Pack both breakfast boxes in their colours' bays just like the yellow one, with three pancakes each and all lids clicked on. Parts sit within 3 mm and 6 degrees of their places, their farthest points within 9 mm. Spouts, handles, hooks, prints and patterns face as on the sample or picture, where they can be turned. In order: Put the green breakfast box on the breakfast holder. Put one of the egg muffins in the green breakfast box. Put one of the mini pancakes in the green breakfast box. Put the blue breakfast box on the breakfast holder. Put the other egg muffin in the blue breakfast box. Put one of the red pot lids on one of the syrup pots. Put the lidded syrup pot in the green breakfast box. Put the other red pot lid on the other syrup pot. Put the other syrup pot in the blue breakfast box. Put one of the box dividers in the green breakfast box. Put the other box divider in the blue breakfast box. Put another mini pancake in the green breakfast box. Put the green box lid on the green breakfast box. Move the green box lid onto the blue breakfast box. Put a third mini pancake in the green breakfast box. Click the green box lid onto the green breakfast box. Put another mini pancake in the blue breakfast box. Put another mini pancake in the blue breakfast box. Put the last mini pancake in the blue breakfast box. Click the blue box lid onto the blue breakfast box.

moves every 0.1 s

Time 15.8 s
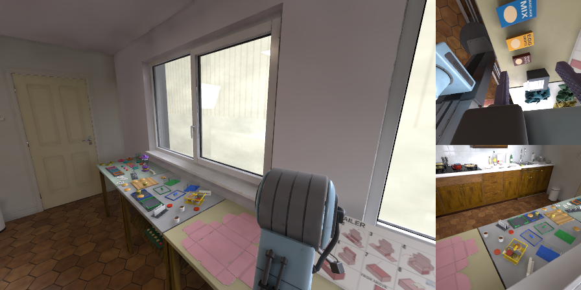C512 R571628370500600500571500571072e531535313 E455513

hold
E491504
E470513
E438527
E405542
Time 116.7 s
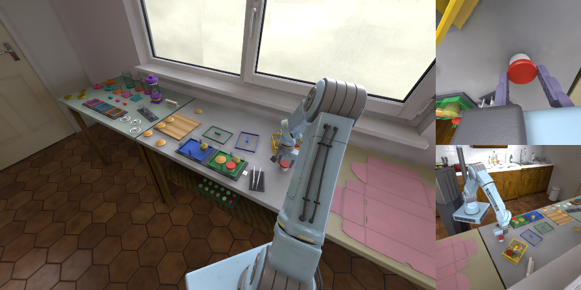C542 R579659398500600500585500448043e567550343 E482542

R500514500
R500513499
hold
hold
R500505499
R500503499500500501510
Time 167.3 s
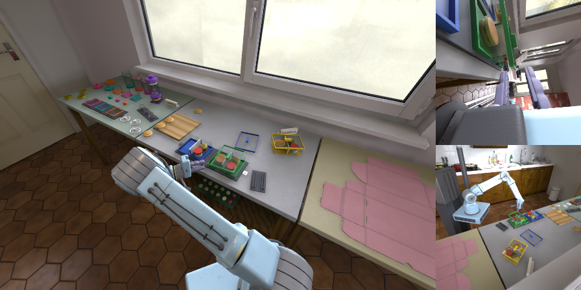C542 R489652387595502531502400500026e455586324 E482542

R501503500500499499500
R500501500500500499500
hold
hold
hold
hold
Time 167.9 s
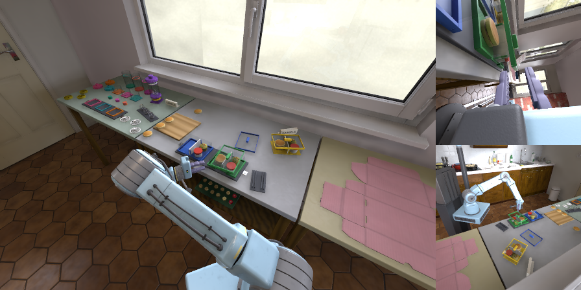C542 R489653387595500531500400500026e454588324 E482542

R509500501
R518500503
R522500505500499500500
R520499505
R513497503
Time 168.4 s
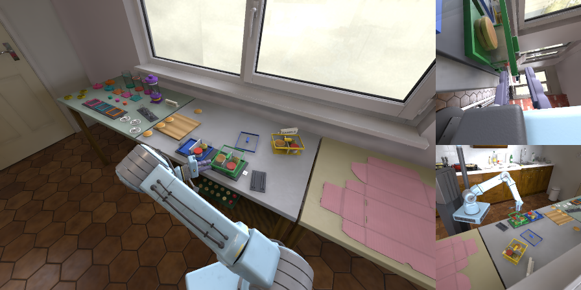C542 R497653388595500532500400500026e457585327 E482542

R505496501
R501497500
hold
hold
R500500500500500500474
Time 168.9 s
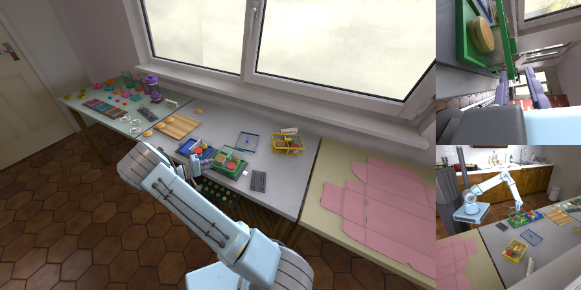C542 R499651389595500532500400500026e458584327 E482542

hold
hold
hold
hold
hold
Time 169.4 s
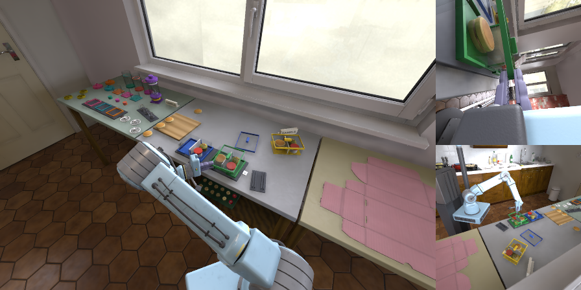C542 R499651389595500532500400500009e458584327 E482542

hold
hold
R499490500
R499480501499498500500
R496471504497493500500
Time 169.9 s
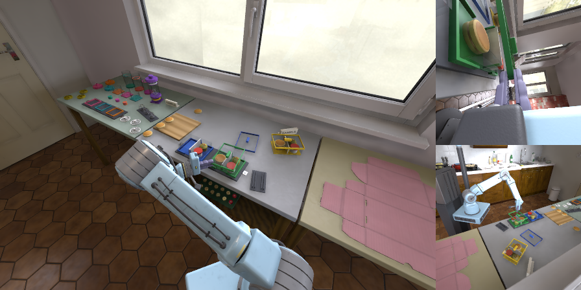C542 R498647389594501533500400500008e459581326 E482542

R491469507495487498500
R484470510493484498500
R478474514492484498500
R474480518493484497500
R471486519493483497500
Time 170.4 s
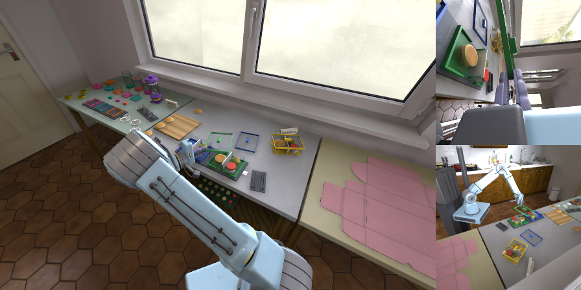C542 R489633395582503557495401512008e461568317 E482542

R469490519493483498500
R467493520493483498500
R466497521493483498500
R467499520493483498500
R467500520492483498500
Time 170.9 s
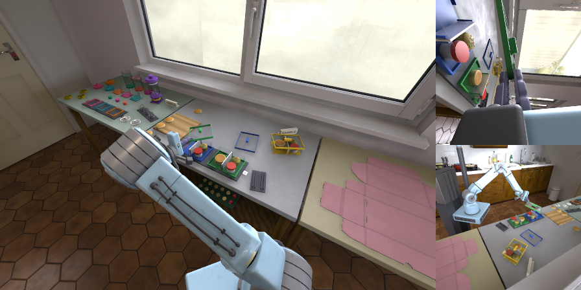C542 R472630406561510579486404523008e463565316 E482542

R467501520492483498500
R467501520493484499500
R466501519493484499500
R466501519493483498500
R467502519493483498500
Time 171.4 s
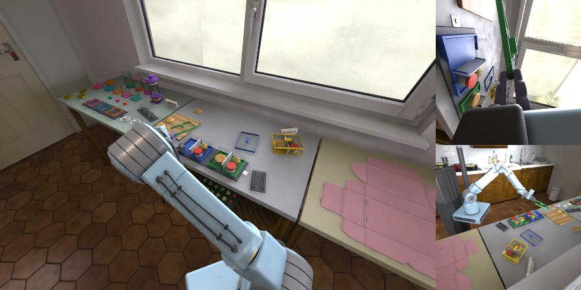C542 R454630417535520592474408530008e465564319 E482542

R466502519492483498500
R467502519492483498500
R466501518492483499500
R466502518492483499500
R467502518493484498500
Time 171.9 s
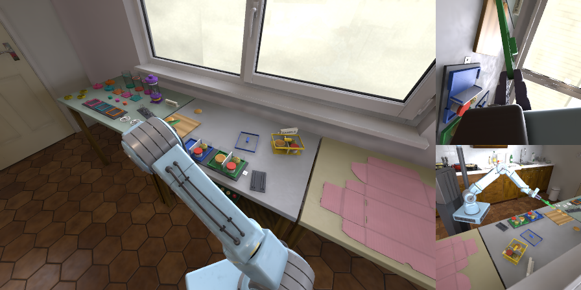C542 R435631427506533594461414532008e469565326 E482542

R467503518493484498500
R467503517493483499500
R467504518492483499500
R467506517492484498500
R470508516493485499500
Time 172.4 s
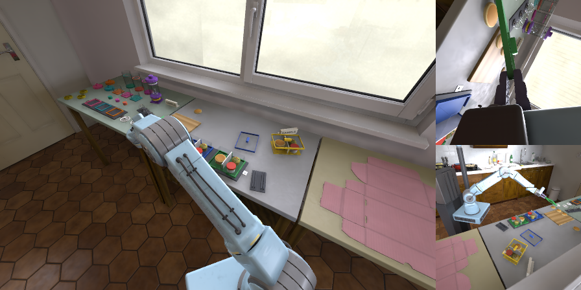C542 R417632436480546587448420530008e472571336 E482542

R478509512496490500500
R487510508
R493508503499499500500
R497504502
hold
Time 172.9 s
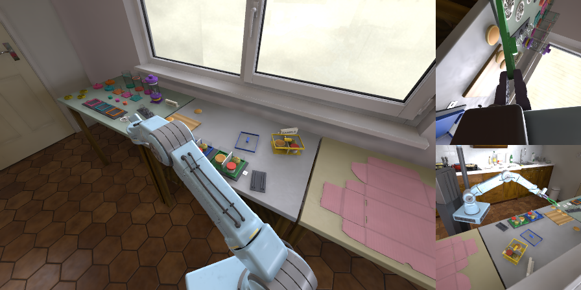C542 R410636440473549583445422528008e473578342 E482542

hold
hold
hold
hold
R500505500
R499510500
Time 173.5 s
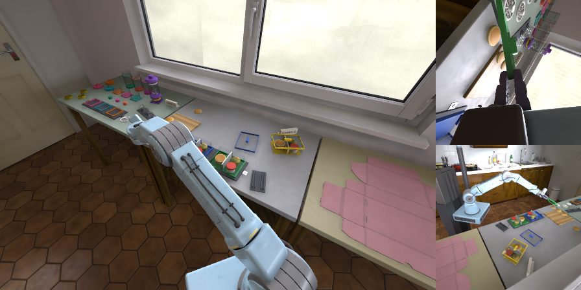C542 R410638440473549583445422528008e473579342 E482542

R499512500
R500510499
R503507495
R506503491
R513500487
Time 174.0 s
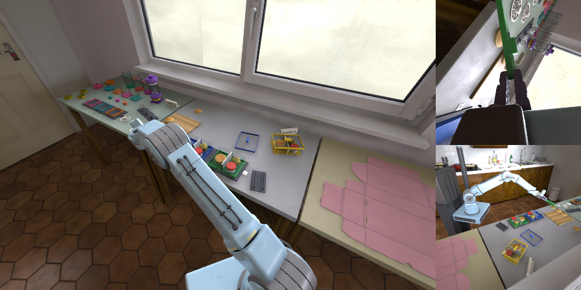C542 R412641437472549583445421528008e471579340 E482542

R519500485e506479492
R523500485
R523500485
R523501484
R522500484
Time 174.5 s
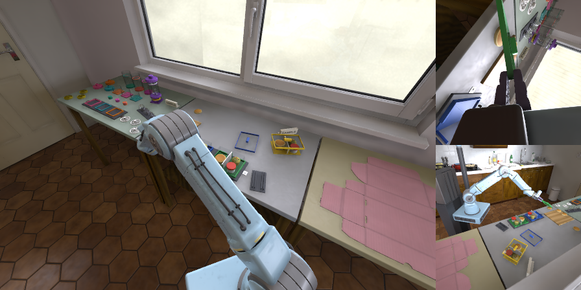C542 R424642429472549583445421528008e477567337 E482542

R522501485
R522501485
R522500484
R522500484
R522500485
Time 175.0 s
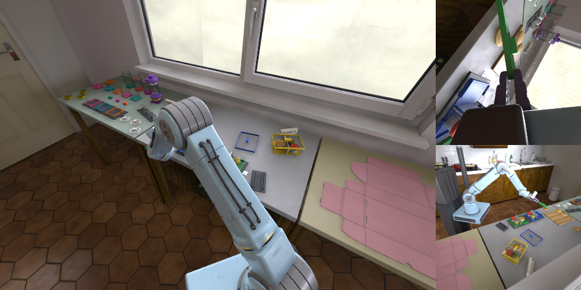C542 R436642420472549583445421528008e485558336 E482542

R522500485
R522500485
R522500485
R521501485
R520501486
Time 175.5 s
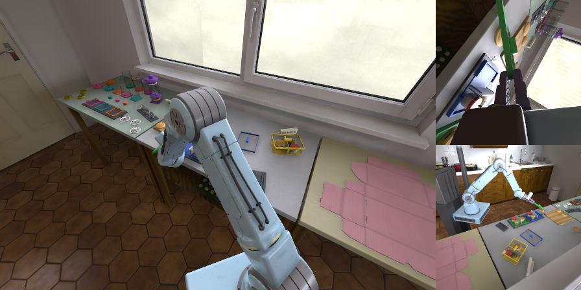C542 R447642412472549583445421528008e492552335 E482542

R516500489
R511500493
R505500497
hold
hold
hold
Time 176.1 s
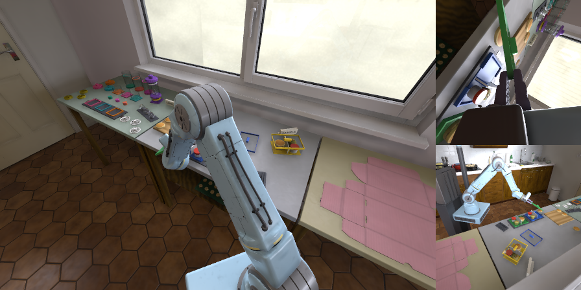C542 R451642409473549583445422528008e495549334 E482542

R499492503
R497484507e499494492
R490477516500502500500e495495491
R483476525500503500500e490501494
R478483534500504500500
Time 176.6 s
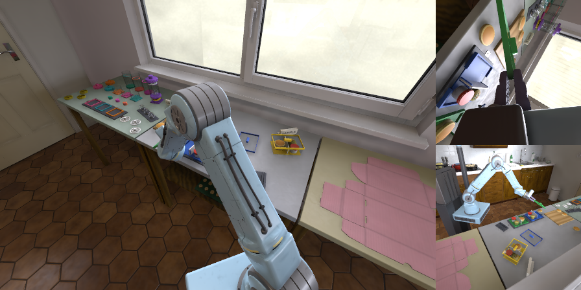C542 R447634416475549583445422530008e494548331 E482542

R475492539500504500500
R475498540500504500500
R476499538501504500500
R476500536501504500500e477532512
R477501535501503500500e489532520
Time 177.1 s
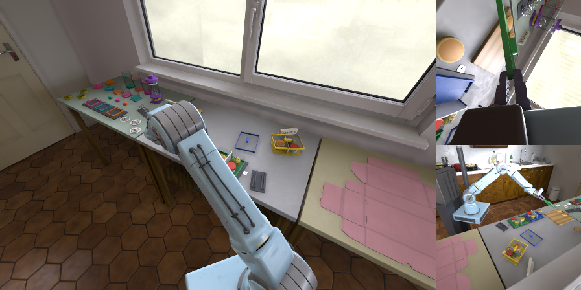C542 R434631436481549585448422534008e480562336 E482542

R479500535500503500500e496533526
R479501535500503500500e498537528
R480503533500503500500
R486506526500503500500
R493507516
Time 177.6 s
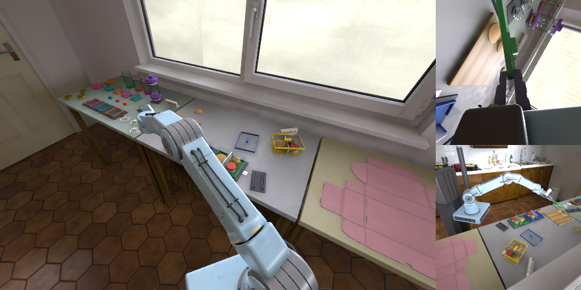C542 R424632453486550586450422537008e479581349 E482542

R497505507
R499503504
hold
hold
hold
hold
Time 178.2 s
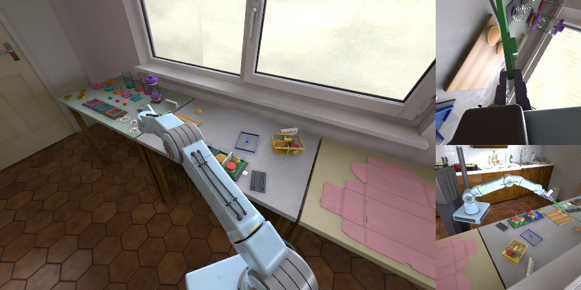C542 R423633456486549586450422537008e478585351 E482542

hold
R500505499
R500510499
R500512499
R500510499
